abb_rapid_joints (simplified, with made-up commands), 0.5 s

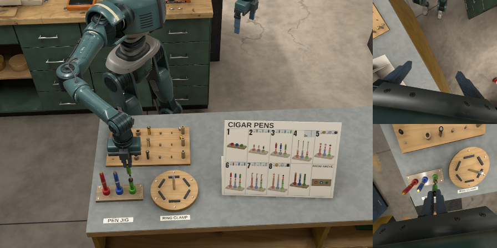R joints 88 74 -89 65 -90 89 -137, 449 -586 192, 0 0 -100, 78 62 0, 7. L joints 120 32 -101 87 -65 97 -126, 479 149 375, 0 0 -100, 0 100 0, 110. Torso joints 492. Base. Camera 1190 -1234 1441, -40 54 -74, 81 58 -1
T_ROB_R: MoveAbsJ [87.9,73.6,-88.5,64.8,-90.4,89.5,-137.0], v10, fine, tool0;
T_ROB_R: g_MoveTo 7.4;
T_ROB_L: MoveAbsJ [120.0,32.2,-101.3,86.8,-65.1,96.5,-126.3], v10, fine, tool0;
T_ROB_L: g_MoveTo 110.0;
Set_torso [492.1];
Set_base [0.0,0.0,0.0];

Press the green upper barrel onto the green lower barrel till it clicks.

T_ROB_R: MoveAbsJ [86.6,74.0,-88.8,66.1,-90.4,87.6,-136.2], v20, fine, tool0;
T_ROB_R: g_MoveTo 0.4;
